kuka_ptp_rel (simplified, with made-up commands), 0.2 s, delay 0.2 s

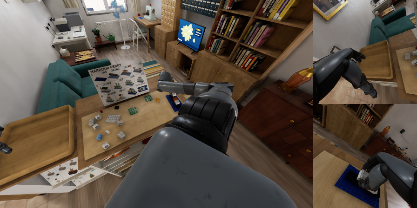R joints -18 66 -4 91 37 -93 131, 300 -673 83, 0 0 -100, -62 -78 0, 26, tips 17 24 123, 25 67 124, 6 67 124, -14 42 56. L joints 48 39 -34 115 35 -100 55, 597 107 362, 0 0 -100, -100 0 0, 96, tips 17 13 122, 29 -106 123, 6 -107 125, -18 -107 121. Torso joints 807. Base. Head -58 51. Camera 91 -65 706, 34 -53 -78, -85 -53 0

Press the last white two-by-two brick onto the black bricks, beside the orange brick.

R: PTP_REL {A1 0.89, A2 -1.05, A3 -1.28, A4 -1.59, A5 -0.75, A6 1.17, A7 0.18}
R: GRIP(11.8)
L: PTP_REL {A1 0.03, A2 -0.03, A3 -0.04, A4 -0.08, A5 -0.01, A6 0.03, A7 -0.01}
